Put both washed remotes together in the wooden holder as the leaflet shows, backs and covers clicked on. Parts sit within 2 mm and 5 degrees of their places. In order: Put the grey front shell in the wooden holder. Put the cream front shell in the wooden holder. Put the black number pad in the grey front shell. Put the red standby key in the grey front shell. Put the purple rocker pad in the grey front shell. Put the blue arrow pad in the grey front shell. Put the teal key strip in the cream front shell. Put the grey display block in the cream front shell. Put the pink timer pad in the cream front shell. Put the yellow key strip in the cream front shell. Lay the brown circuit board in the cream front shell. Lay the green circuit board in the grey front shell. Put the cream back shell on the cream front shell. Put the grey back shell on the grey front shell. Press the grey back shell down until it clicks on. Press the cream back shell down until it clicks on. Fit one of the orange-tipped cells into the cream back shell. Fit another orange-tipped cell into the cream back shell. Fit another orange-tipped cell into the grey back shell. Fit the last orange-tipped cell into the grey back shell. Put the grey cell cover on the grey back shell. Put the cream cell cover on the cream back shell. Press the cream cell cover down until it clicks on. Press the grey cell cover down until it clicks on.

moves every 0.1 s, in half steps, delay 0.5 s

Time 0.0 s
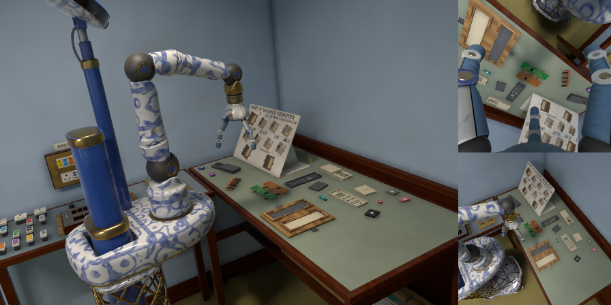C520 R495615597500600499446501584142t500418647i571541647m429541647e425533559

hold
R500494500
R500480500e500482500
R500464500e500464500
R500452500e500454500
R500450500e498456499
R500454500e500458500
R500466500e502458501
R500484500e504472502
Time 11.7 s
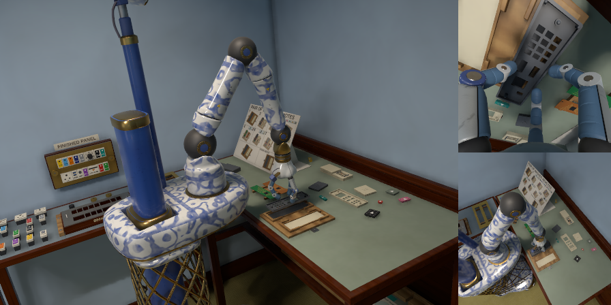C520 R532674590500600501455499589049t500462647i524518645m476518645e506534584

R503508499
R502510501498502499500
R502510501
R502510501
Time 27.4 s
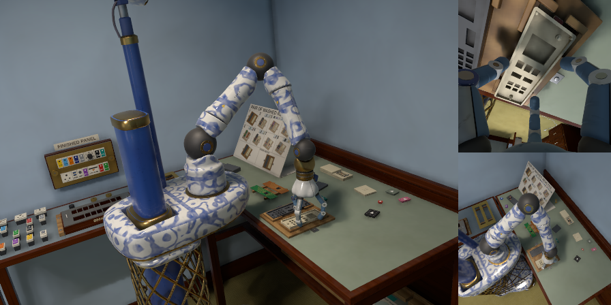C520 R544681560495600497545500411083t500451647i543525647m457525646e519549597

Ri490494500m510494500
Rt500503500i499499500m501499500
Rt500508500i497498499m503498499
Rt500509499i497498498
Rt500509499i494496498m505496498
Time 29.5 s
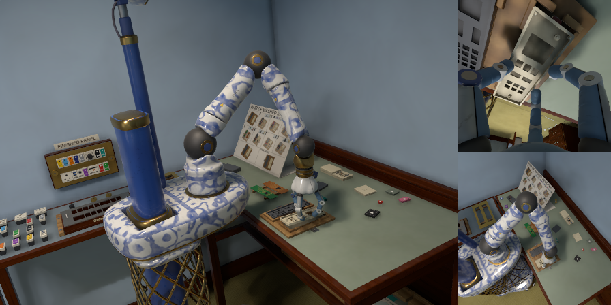C520 R544677561495600497545500411052t500458646i525518645m476517645e517546598

R502490496505500493500
R502498496505500493500
R501508498504500495500
hold
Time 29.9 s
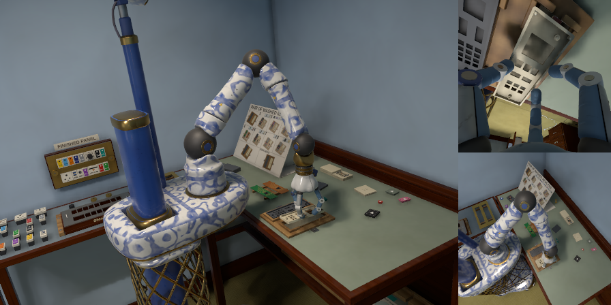C520 R544676561495600497545500411052t500458646i525518645m476517645e516546598

R501502498501500498500
hold
hold
hold
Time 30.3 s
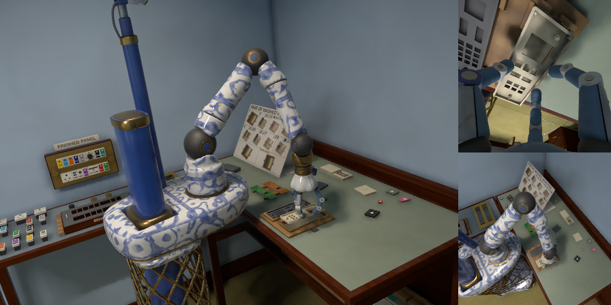C520 R545676560499600501545501411052t500458646i525518645m476517645e516544593

R499504502
R501508503
R502512501
R502512501
R504510502
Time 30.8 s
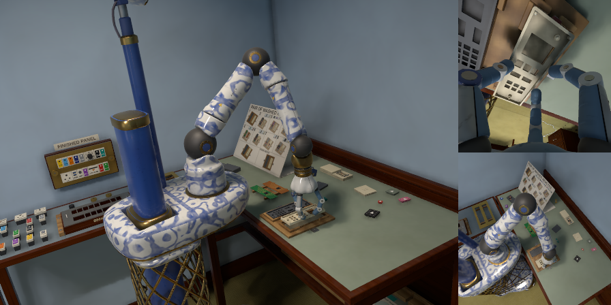C520 R545676560500600501545501411052t500458646i525518645m476517645e516544592

R504508502
R502506501
R498504499
R498502499
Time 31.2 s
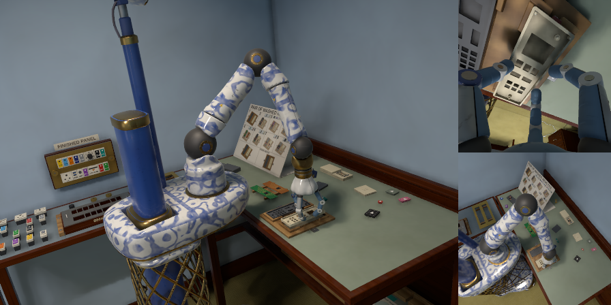C520 R545678560500600501545501411052t500458646i525518645m476517645e518545592

R498502499
R498502499
R498504499
R500504500
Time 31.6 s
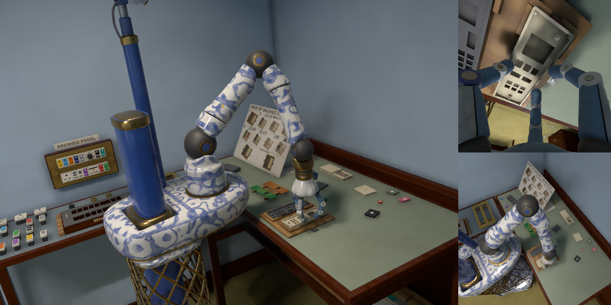C520 R546680561500600501545501411052t500458646i525518645m476517645e519546592

R500504500t500506499i500497500m500497500
Rt500502500i506500501m494500501
Rt500499500i512504502m487504502
Rt500498501i513505502m486505502
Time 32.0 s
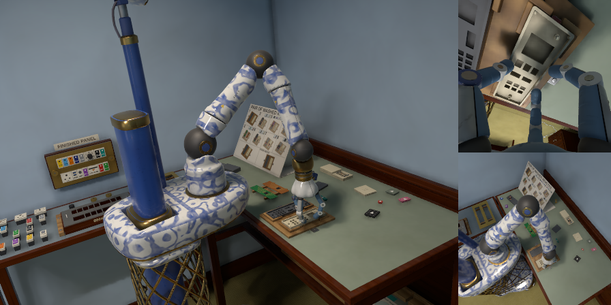C520 R545681560500600501545501411052t500458646i525517645m476517644e519546591

Ri510505501
Rt500498500i505502500
Rt500499500i502501500
hold
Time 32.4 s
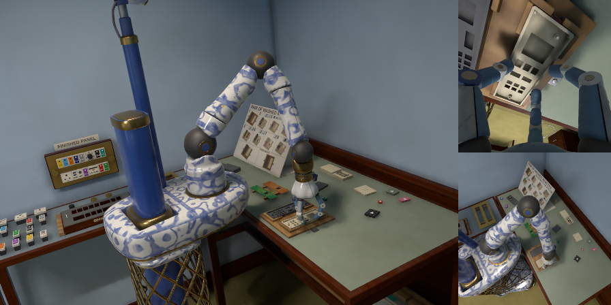C520 R545681560500600501545501411057t500458646i529518646m471518646e520547591

hold
R500488500
R500474500
R499452502
R499438502
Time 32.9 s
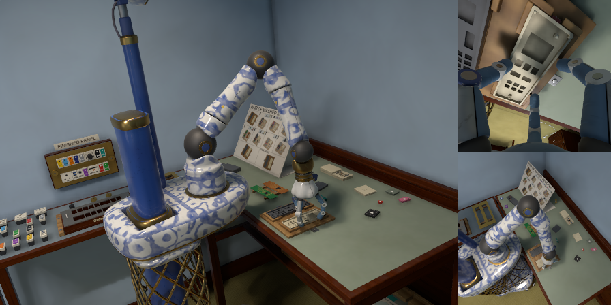C520 R545681560500600501545501411073t500456647i539522647m462522647e519547591

R500446500e462474519
R500464500
R500482500
hold
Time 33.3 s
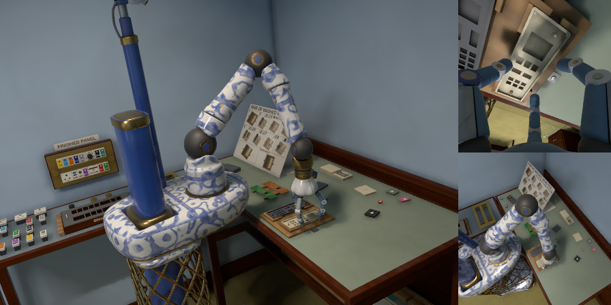C520 R545676560500600501545501411073t500456647i539522647m462522647e515543593

R500500500
hold
hold
Rt500495501i504503501m495503501
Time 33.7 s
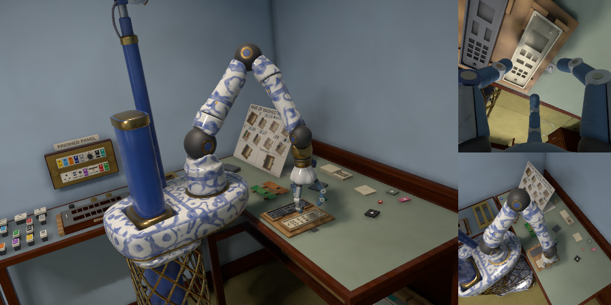C520 R545667560500600501545501411073t500456647i539522647m462522647e509539595

Rt500482503i515509503m485509503
Rt500470501i525515501m474515501
Rt500472499i527515498m473515498
Rt500482498m481511497
Rt500490498i510505498
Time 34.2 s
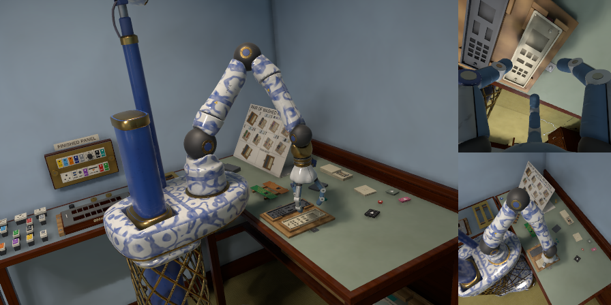C520 R545667560500600501545501411073t500455647i539522647m462522647e509539595

hold
hold
hold
R502490501
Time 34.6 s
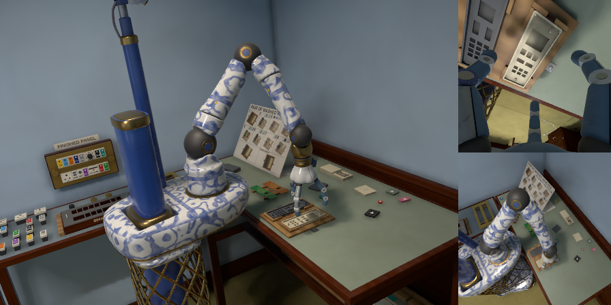C520 R545667560500600501545501411134t500425648i565538648m435538648e509539595

R506482500500504500500t500504500i497499500m503498500
R521486502500516500500t500509500i492496500m508496500
R540496504500526500500t500512500i490494500m510494500
R562508507500538500500t500510500i491495500m509495500
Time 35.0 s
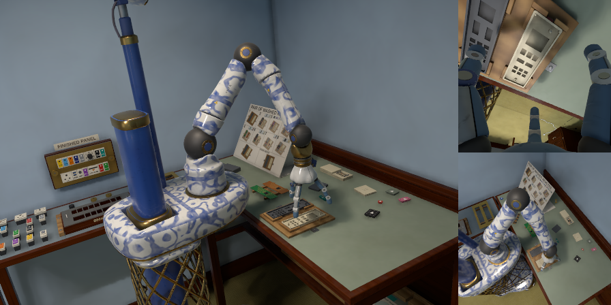C520 R545667560500600501545501411142t500418647i571541647m429541647e509539595

R583514509500548500500t500507499i491495499m509495499
R606518512500558500500t500505500i491495500m509495500
R618520515500566500500t500505500i491495500m510494500
R624522515500570500500t500506500i490494500m510494500
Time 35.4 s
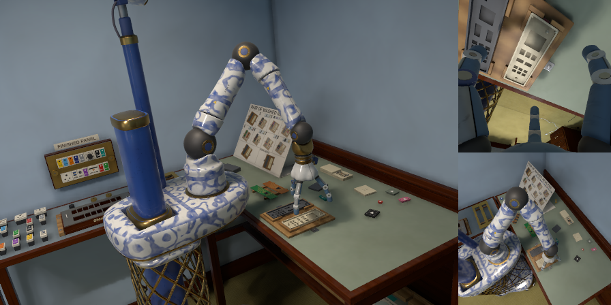C520 R548665561500600501538501408136t500424647i566538647m434538647e510540597

R625520513499570497500t500507500i491495500m510494500
R623520512499566497500t500508500i491494500m510494500e552592500
R616520514500562496500t500508500i490494499m510494498e550590489
R598520511502554496500t500508500i490494495m510494494e539574479
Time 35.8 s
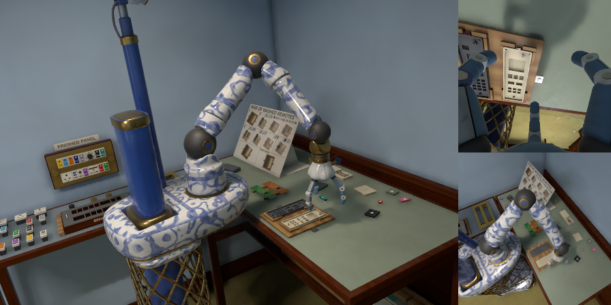C520 R567668563499600500502500400111t500434647i554531647m446531647e520554604

R577518508502542496500t500509500i490494491m510494490e532560475
R552512505501528498500t500509500i492496491m505497494
R532508502501518498500t500511495i496498494m504498494
R514504502t500512491i497498495m503499496
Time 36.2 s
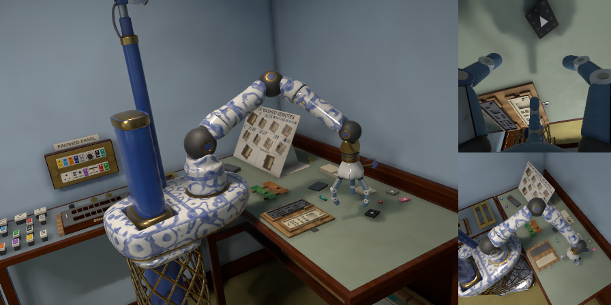C520 R592672566499600500454499411088t500443647i543525647m458524647e532574604

R504502500t500511488
Rt500506497i496498497m504498498
Rt500498501i500500499m500500499
Rt500500499
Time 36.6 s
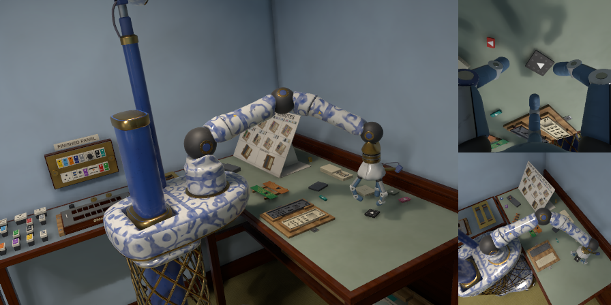C520 R606676568499600500432499427063t500454647i531518638m469518638e537584600

Rt500502498i499499499m501499499
R500500500t500500499i501500500m499500500
R500512500t500501498i499500500m500499500
R500524500498502499500i501501501m499500500
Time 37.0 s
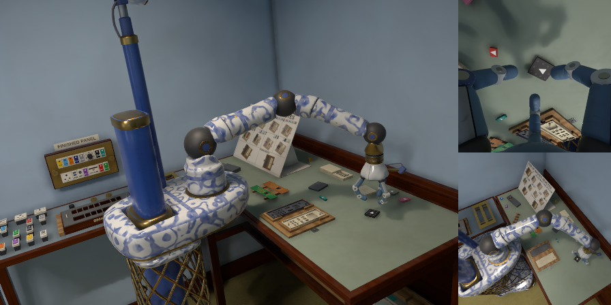C520 R607677568500600500430500428049t500466637i528516634m472516634e537585599

R498540499
R497552501
R498546499
R500530500
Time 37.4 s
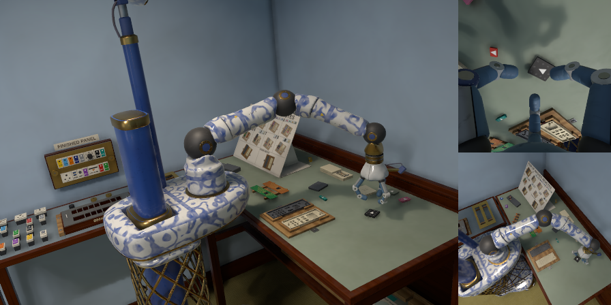C520 R608677568500600500430500428050t500466637i528516633m472516634e538585599

R500514500
hold
hold
Rt500503498i498499498m502499499
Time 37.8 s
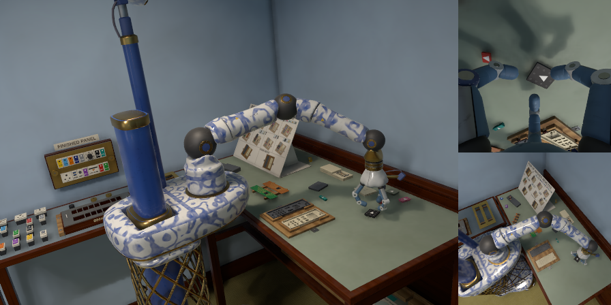C520 R607686568500600500430500429050t500467634i529517634m472516634e539590599

Rt500509498i493496498m507496499
Rt500501500i499499500m501500500
Rt500502499i496498498m504498498
Ri500500499m501500500
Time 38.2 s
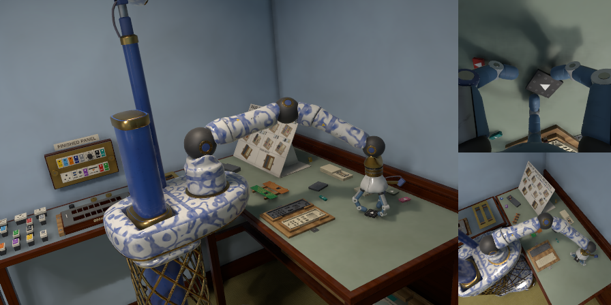C520 R607689568500600500430500429050t500467634i529517634m472516634e539591599

Rt500507500m501500500
Rt500498501i497499499m503499499
Rt500499500i494497498m506497497
hold
hold
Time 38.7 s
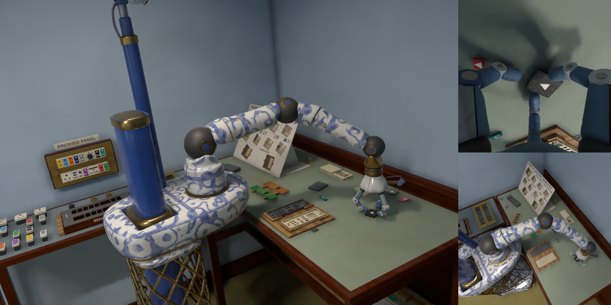C520 R607689568500600500430500429042t500471633i526514633m474514633e539591599

hold
Ri494499498
hold
hold
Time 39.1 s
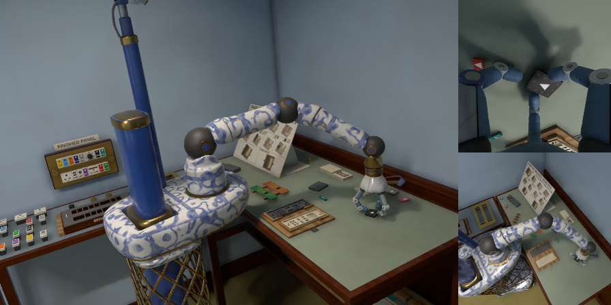C520 R607689568500600500430500429041t500472633i526513632m474513633e539591599

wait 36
R500498500
R500494500
R500490500
R500486500
R498482499
R498480499
R500482500
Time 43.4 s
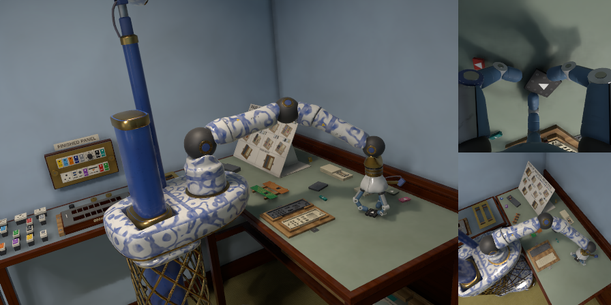C520 R607689568500600500430500429041t500472632i526512632m474512633e539591599

R500490500
hold
hold
hold
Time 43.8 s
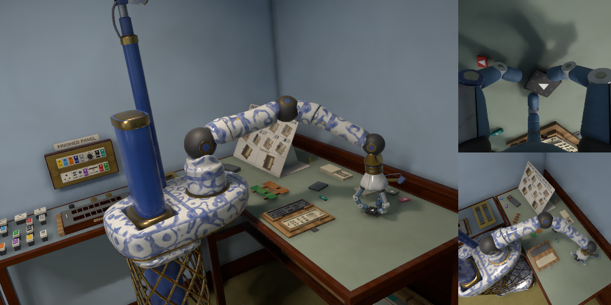C520 R607685568500600500430500429041t500472632i526512632m474512633e538588599

hold
hold
hold
hold
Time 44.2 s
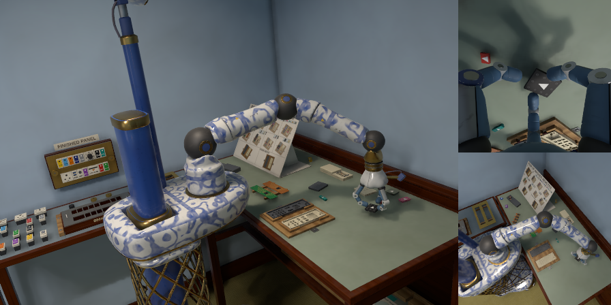C520 R607684568500600500430500429041t500472632i526512632m474512633e538588599

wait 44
R495486502
R486472503501502498500
R458462508501506498500e475454535
R426462512500510500500e459440552
R395476519499514502500e447434560
R373490523501516503500e438432559
R362500524501516503500e434436553
R359502526501516503500e431438547
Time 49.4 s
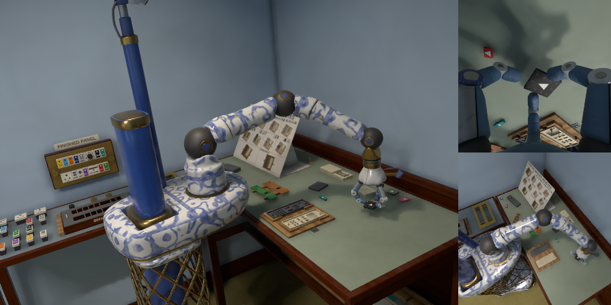C520 R603679569501600500428501430041t500472632i526512632m474512633e535582603

R357502525498516504500
R360500524498516504500
R360502524500516504500
R363506521501514503500
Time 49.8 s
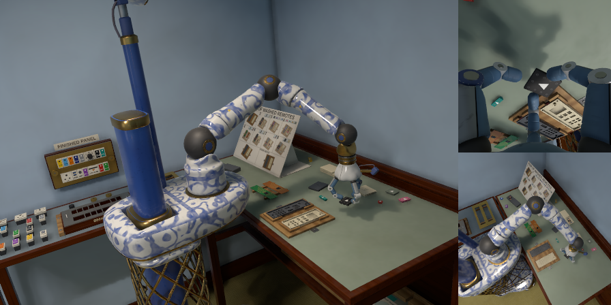C520 R579676573502600500422502438041t500472632i525512632m474512633e523568615

R377514520501514503500e451468514
R398520516498512504500
R433524511498508504500
R463522506499504502500
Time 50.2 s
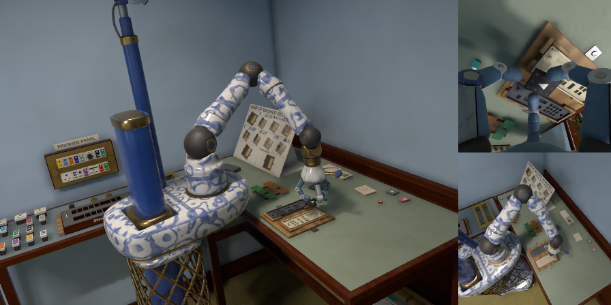C520 R550676578502600500415501447041t500472632i525512632m474512633e508555620

R484514502
hold
hold
hold
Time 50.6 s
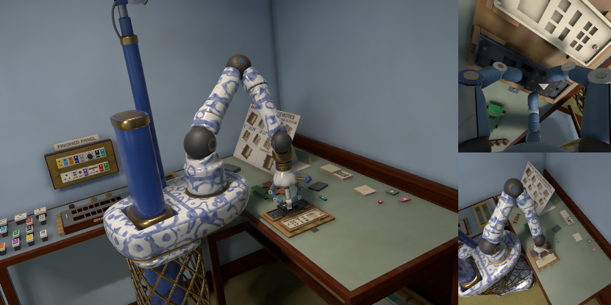C520 R529679582501600500411501455041t500472632i525512632m474512633e501551623

hold
hold
hold
hold
hold
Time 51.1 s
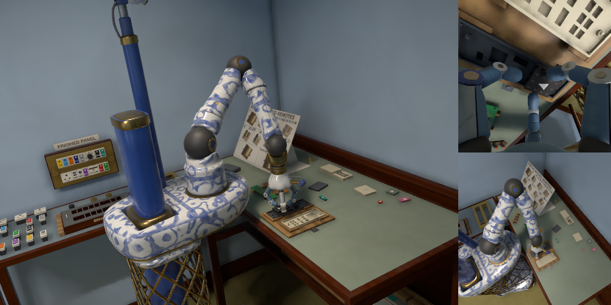C520 R527681582501600500411500455041t500472632i525512632m474512633e501552623

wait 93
R500504500
R499508502500502500500
R499510502
R499510502
hold
R500504500
R500504500
R499504502
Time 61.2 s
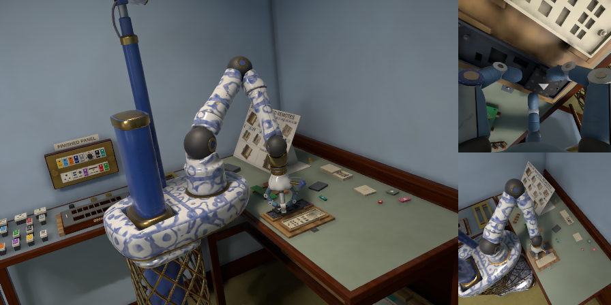C520 R527682582501600500410500456041t500472632i525512632m474512633e502553624

R497502501
hold
R500502500
hold
